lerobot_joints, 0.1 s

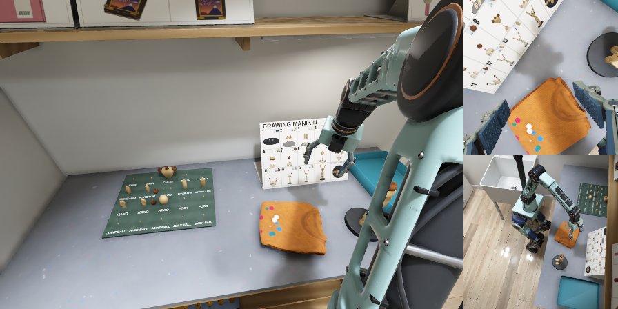R joints 14 16 -3 104 2 45 8, 529 -144 1036, 24 -5 -97, -44 -90 -6, 99. Torso joints 346. Base. Head 3 39. Camera 6 139 1493, 78 4 -63, 5 -100 0
{"j1.pos": 14.3, "j2.pos": 16.2, "j3.pos": -2.8, "j4.pos": 104.4, "j5.pos": 2.4, "j6.pos": 45.5, "j7.pos": 8.1, "grip.pos": 72, "t1.pos": 345.5, "forward.pos": 0.0, "left.pos": 0.0, "turn_left.pos": 0.0, "pan.pos": 2.9, "tilt.pos": 38.9}

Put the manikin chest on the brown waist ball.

{"j1.pos": 9.3, "j2.pos": 16.5, "j3.pos": -1.2, "j4.pos": 106.0, "j5.pos": 1.0, "j6.pos": 42.5, "j7.pos": 12.5, "grip.pos": 72, "t1.pos": 345.5, "forward.pos": -0.2, "left.pos": -0.1, "turn_left.pos": 0.0, "pan.pos": 3.0, "tilt.pos": 39.0}
